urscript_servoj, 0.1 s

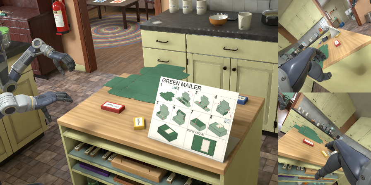R joints 102 54 -84 120 89 -51 -29, 435 -249 180, 41 29 -87, 71 50 50, 96, tips 15 -12 123, 21 106 124, 4 106 125, -13 107 122, -28 104 102. L joints 95 25 -58 114 76 -84 -45, 418 290 132, 34 -25 -91, -74 52 -42, 52, tips 15 -13 124, 21 -80 126, 4 -80 125, -12 -81 122, -27 -83 110. Torso joints 600. Base. Camera 706 -1547 885, 6 89 -46, 99 -11 -9
servoj([1.7766, 0.9457, -1.4611, 2.1016, 1.5591, -0.8860, -0.5129]) # right
rq_move(0) # right
set_thumb([0.015, -0.012, 0.123]) # right
set_index([0.021, 0.106, 0.124]) # right
set_middle([0.004, 0.106, 0.125]) # right
set_ring([-0.013, 0.107, 0.122]) # right
set_little([-0.028, 0.104, 0.102]) # right
servoj([1.6568, 0.4336, -1.0057, 1.9887, 1.3236, -1.4745, -0.7830]) # left
rq_move(117) # left
set_thumb([0.015, -0.013, 0.124]) # left
set_index([0.021, -0.080, 0.126]) # left
set_middle([0.004, -0.080, 0.125]) # left
set_ring([-0.012, -0.081, 0.122]) # left
set_little([-0.027, -0.083, 0.110]) # left
set_torso([0.600])
set_base([0.000, 0.000, 0.0000])

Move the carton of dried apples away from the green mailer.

servoj([1.7735, 0.9460, -1.4607, 2.1002, 1.5569, -0.8852, -0.5103]) # right
servoj([1.6547, 0.4348, -1.0057, 1.9862, 1.3237, -1.4729, -0.7834]) # left
rq_move(116) # left
set_middle([0.004, -0.081, 0.125]) # left
set_base([0.008, 0.059, -0.0758])
